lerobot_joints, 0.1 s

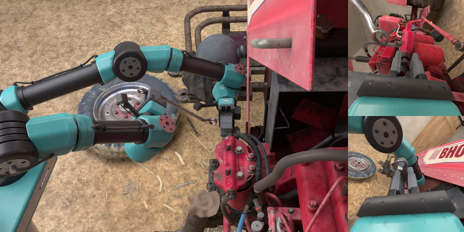R joints -28 49 87 91 59 0, 549 256 1094, -8 100 -2, 64 7 76, 12. L joints 21 67 42 66 97 -27, 764 307 897, 9 -100 0, 3 1 -100, 23. Camera 836 -598 1972, -18 65 -74, 98 17 -9
{"right_j1.pos": -28.1, "right_j2.pos": 49.3, "right_j3.pos": 86.7, "right_j4.pos": 91.0, "right_j5.pos": 59.4, "right_j6.pos": 0.0, "right_grip.pos": 13, "left_j1.pos": 20.7, "left_j2.pos": 67.5, "left_j3.pos": 42.4, "left_j4.pos": 65.8, "left_j5.pos": 96.6, "left_j6.pos": -27.4, "left_grip.pos": 24}

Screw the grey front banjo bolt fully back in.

{"right_j1.pos": -28.1, "right_j2.pos": 49.2, "right_j3.pos": 86.7, "right_j4.pos": 91.0, "right_j5.pos": 59.4, "right_j6.pos": -0.2, "right_grip.pos": 0, "left_j1.pos": 20.5, "left_j2.pos": 67.2, "left_j3.pos": 42.1, "left_j4.pos": 65.9, "left_j5.pos": 96.7, "left_j6.pos": -1.3, "left_grip.pos": 33}
